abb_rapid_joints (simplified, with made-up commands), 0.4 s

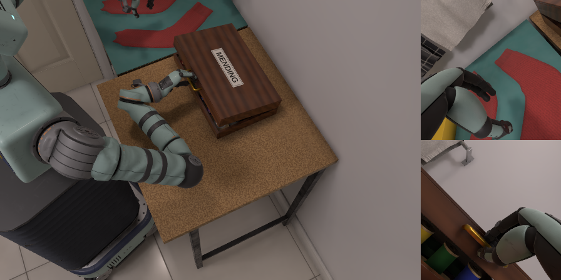R joints 44 39 -70 121 7 -133 138, 487 -153 110, 73 -26 -63, 60 -21 77, 4, tips 13 31 105, 18 47 106, 4 47 105. L joints 62 50 -49 104 69 -95 89, 569 164 122, 1 0 -100, -100 0 -1, 44, tips 13 -11 104, 17 -68 105, 3 -68 105. Torso joints 236. Base. Camera 8 -716 1189, 31 31 -90, 70 -71 0
T_ROB_R: MoveAbsJ [44.2,39.2,-70.3,121.4,6.8,-132.6,137.6], v10, fine, tool0;
T_ROB_R: g_MoveTo 3.8;
T_ROB_R: Set_thumb [12.6,31.0,104.7];
T_ROB_R: Set_index [17.5,47.5,105.6];
T_ROB_R: Set_middle [3.6,47.5,104.8];
T_ROB_L: MoveAbsJ [61.7,50.0,-49.5,103.8,69.4,-95.1,88.8], v10, fine, tool0;
T_ROB_L: g_MoveTo 44.4;
T_ROB_L: Set_thumb [13.0,-10.7,104.5];
T_ROB_L: Set_index [17.5,-67.6,105.2];
T_ROB_L: Set_middle [3.3,-67.8,105.4];
Set_torso [235.7];
Set_base [0.0,0.0,0.0];

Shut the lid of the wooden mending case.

T_ROB_R: MoveAbsJ [42.7,37.9,-74.1,117.4,3.0,-132.1,141.5], v80, fine, tool0;
T_ROB_R: g_MoveTo 1.9;
T_ROB_R: Set_thumb [13.5,33.0,103.9];
T_ROB_R: Set_index [17.6,47.4,105.7];
T_ROB_R: Set_middle [3.7,47.6,104.8];
T_ROB_L: MoveAbsJ [61.7,50.0,-49.4,103.9,69.4,-95.2,88.9], v10, fine, tool0;
T_ROB_L: Set_thumb [13.1,-10.5,104.5];
T_ROB_L: Set_index [17.4,-67.8,105.2];
T_ROB_L: Set_middle [3.4,-67.9,105.3];
